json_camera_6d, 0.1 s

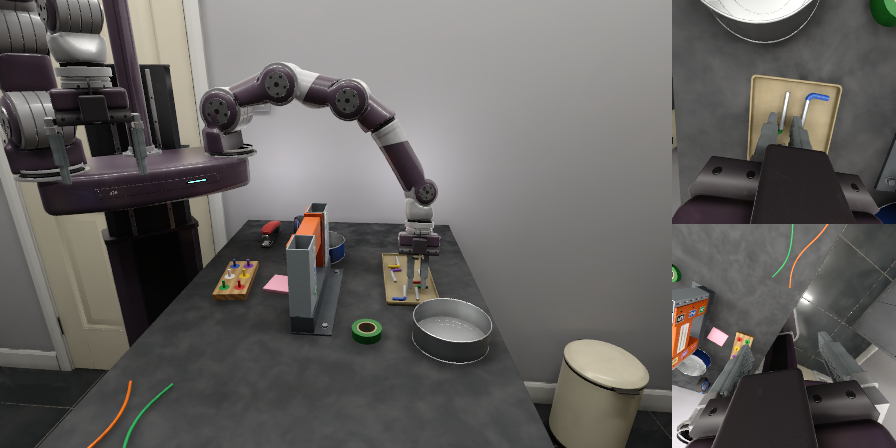R -362 -83 613, 1 94 35, -82 20 -53, 94. L 198 145 960, -3 99 10, -99 -4 13, 20. Base. Camera 501, -1 -94 -35
{"right": {"position": [-0.362, -0.083, 0.613], "rotation": [0.565, 0.284, -0.775, -0.825, 0.204, -0.527], "gripper": 0.094}, "left": {"position": [0.198, 0.145, 0.960], "rotation": [-0.131, 0.093, -0.987, -0.991, -0.038, 0.128], "gripper": 0.020}, "base": [0.000, 0.000, 0.000]}

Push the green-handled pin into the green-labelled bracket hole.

{"right": {"position": [-0.362, -0.083, 0.613], "rotation": [0.565, 0.283, -0.775, -0.825, 0.205, -0.527], "gripper": 0.094}, "left": {"position": [0.199, 0.150, 0.961], "rotation": [-0.131, 0.093, -0.987, -0.991, -0.037, 0.128], "gripper": 0.020}, "base": [0.000, 0.000, -0.001]}
